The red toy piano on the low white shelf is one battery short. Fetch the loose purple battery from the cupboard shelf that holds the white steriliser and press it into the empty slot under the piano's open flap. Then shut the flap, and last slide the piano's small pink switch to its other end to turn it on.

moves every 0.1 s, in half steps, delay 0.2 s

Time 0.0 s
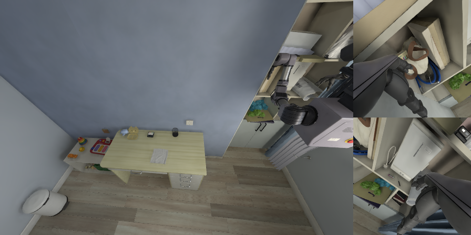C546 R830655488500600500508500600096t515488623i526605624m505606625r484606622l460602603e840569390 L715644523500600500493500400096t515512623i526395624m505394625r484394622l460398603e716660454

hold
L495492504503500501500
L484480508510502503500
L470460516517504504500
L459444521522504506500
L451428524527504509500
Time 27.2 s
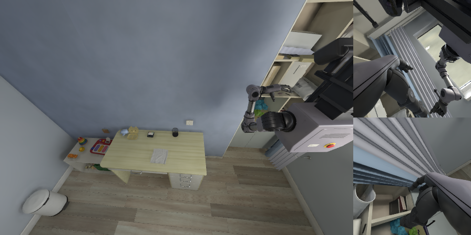C546 R822718445517514597571567478050t515502624i524591625m505543574r489540566l473537560e838650359 L702643437582555482447584513096t515512623i526396625m505393625r484393622l461399604e655708414

R526504447540542536500e478536429
R524504447541540533500e483520451
R525506443543542532500e488508464
R526510440543542532500e484512459
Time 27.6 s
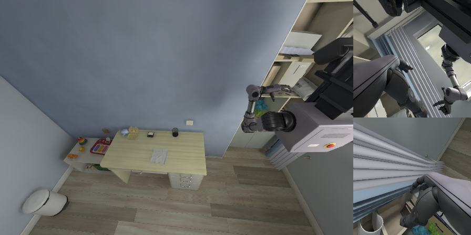C546 R829718433545495589544588483050t515502624i524591625m505543574r489540566l473537560e834657345 L702643437582555482447584513096t515512623i526396625m505393625r484393622l461399604e655708414

R524518437542544535500
R522524435539544534500
R521526438539546534500
R518526448541546533500
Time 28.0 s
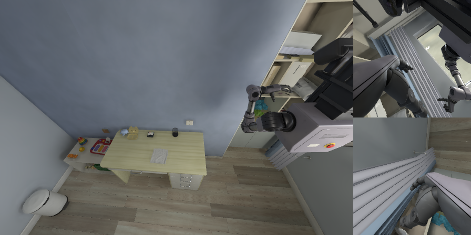C546 R835721420572485568519598501050t515502624i524591625m505543574r489540566l473537560e830660335 L702643437582555482447584513096t515512623i526396625m505393625r484393622l461399604e655708414

R515524462545544532500
R511520478547542531500
R507516491548540528500
R505512502550540528500
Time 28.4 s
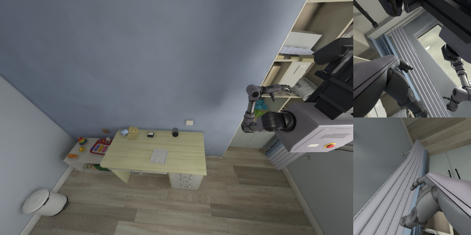C546 R839726410592488537500596529050t515502624i524591625m505543574r489540566l473537560e823667327 L702643437582555482447584513096t515512623i526396625m505393625r484393622l461399604e655708414

R501512513552538527500
R498510522552536529500
R496508527552534527500
R496506534553532526500
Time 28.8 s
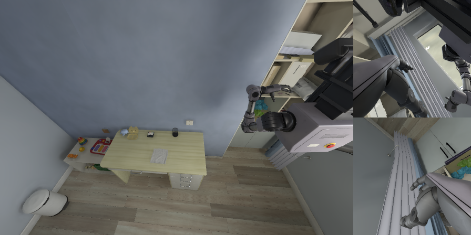C546 R839729411600500508495578562050t515502624i524591625m505543574r489540566l473537560e816678325 L702643437582555482447584513096t515512623i526396625m505393625r484393622l461399604e655708414

R492508540553532526500
R491506547556532527500
R488504550554530528500
R486502553554528528500
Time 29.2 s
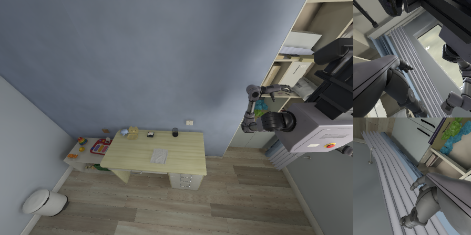C546 R838731417598518489500552585050t515502624i524591625m505543574r489540566l473537560e812686327 L702643437582555482447584513096t515512623i526396625m505393625r484393622l461399604e655708414

R486500557554528528500
R484500558554530528500
R482500559553530531500
R479500560554528532500
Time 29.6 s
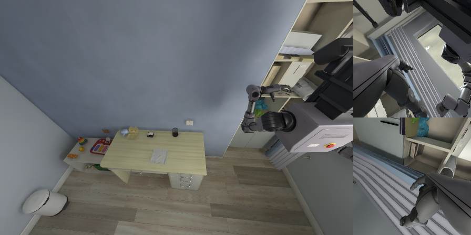C546 R835733429587546480515513598050t515502624i524591625m505543574r489540566l473537560e803700336 L702643437582555482447584513096t515512623i526396625m505393625r484393622l461399604e655708414

R477498561554528532500
R477498561551528531500
R476496563552530533500
R476494565552530533500
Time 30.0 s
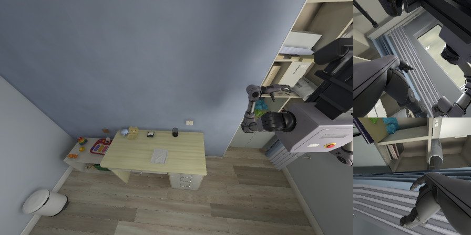C546 R829733442569571487537482591050t515502624i524591625m505543574r489540566l473537560e796709346 L702643437582555482447584513096t515512623i526396625m505393625r484393622l461399604e655708414

R475492568552528533500
R473486573553528535500
R472482576553528537500
R473478578551528536500
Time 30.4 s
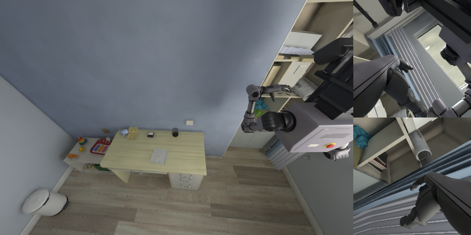C546 R823732457547588504561464570050t515502624i524591625m505543574r489540566l473537560e788716358 L702643437582555482447584513096t515512623i526396625m505393625r484393622l461399604e655708414

R473476578549528537500
R470468583550528538500
R469464585550528538500
R469458583550528538500
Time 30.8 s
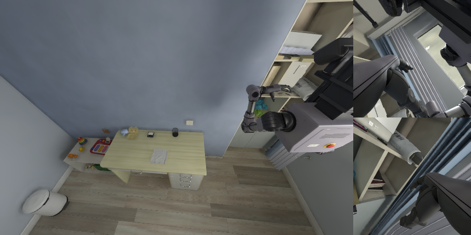C546 R816727475526592530583463541050t515502624i524591625m505543574r489540566l473537560e780719373 L702643437582555482447584513096t515512623i526396625m505393625r484393622l461399604e655708414

R467452586550528540500
R466446587549526541500
R467444584547524542500
R468442577543522539500
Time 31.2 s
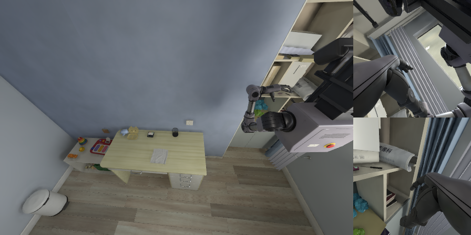C546 R809717494509582557597480513050t515502624i524591625m505543574r489540566l473537560e771719389 L702643437582555482447584513096t515512623i526396625m505393625r484393622l461399604e655708414

R472442569539520534500
R478454552530516527500
R482466537523510519500
R490482519511504511500
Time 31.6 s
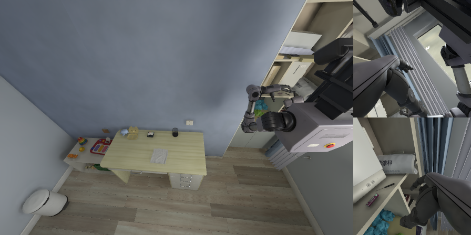C546 R802705509501564577600504496050t515502624i524591625m505543574r489540566l473537560e765715403 L702643437582555482447584513096t515512623i526396625m505393625r484393622l461399604e655708414

hold
R500498500500500500500
hold
hold
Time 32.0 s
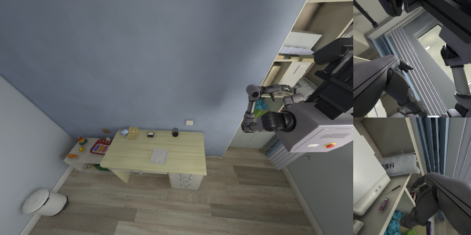C546 R801703511499560580599509494050t515502624i524591625m505543574r489540566l473537560e764714405 L702643437582555482447584513096t515512623i526396625m505393625r484393622l461399604e655708414

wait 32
R504502522497500499500
R506502547494500500500
R510502574491500499500
R510502586489500500500
